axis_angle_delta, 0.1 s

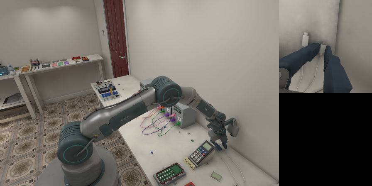R 800 -154 16, 36 -14 -92, 86 -34 38, 19. Base. Camera 45 -533 776, 41 78 -47, 87 -49 -5

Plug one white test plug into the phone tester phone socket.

position: -0.8 0.1 -0.1; rotation: 0.39 0.92 0.00 3.7
base: 0.0 0.0 0.0
